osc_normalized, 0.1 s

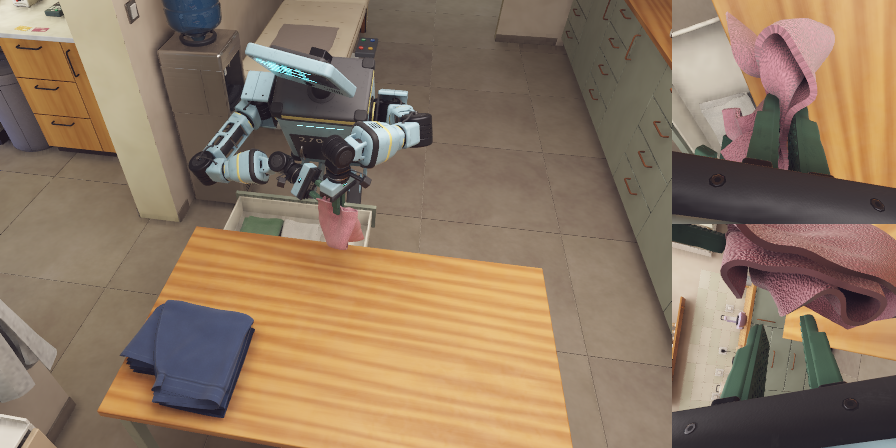R 510 93 1010, 50 85 -17, 35 -38 -86, 27. L 596 140 1047, 0 0 -100, 87 -49 0, 9. Base. Camera 1671 326 2033, -71 -13 -69, -17 98 0

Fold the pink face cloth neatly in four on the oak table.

[0.012, 0.006, -0.005, 0.000, 0.000, 0.000, 0.52, 0.000, 0.000, 0.000, 0.000, 0.000, 0.052, 0.92, 0.000, 0.000, 0.000]
